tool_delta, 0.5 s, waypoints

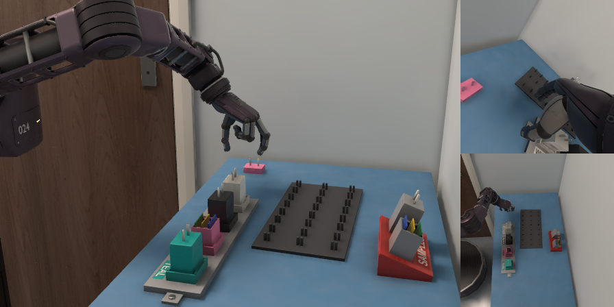R 23 305 1028, 0 100 0, 96 0 -28, 58, tips 13 4 104, 20 75 105, 6 75 105, -9 34 55, -18 32 50. Base. Camera 400, 0 29 96, 100 2 0

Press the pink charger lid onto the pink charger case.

R627492544499500501501t500501500i500499500m500500500r500500499l500500500 B500500500
